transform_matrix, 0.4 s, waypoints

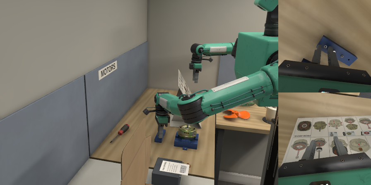R 267 -511 1072, 0 1 -100, 0 100 1, 50. L 533 -95 878, 4 2 -100, 11 -99 -2, 18. Base. Camera 660 1187 1563, -1 -95 -32, -100 1 0
right matrix: -1.000 -0.002 0.000 0.267 -0.002 1.000 0.007 -0.511 0.000 0.007 -1.000 1.072; gripper: 0.050
left matrix: 0.992 0.115 0.044 0.533 0.114 -0.993 0.023 -0.095 0.046 -0.018 -0.999 0.878; gripper: 0.018
base: 0.000 0.000 0.000

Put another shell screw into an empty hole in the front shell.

right matrix: -1.000 -0.002 0.001 0.267 -0.002 1.000 0.006 -0.510 -0.001 0.006 -1.000 1.072
left matrix: 0.992 0.115 0.045 0.533 0.114 -0.993 0.022 -0.096 0.047 -0.017 -0.999 0.872
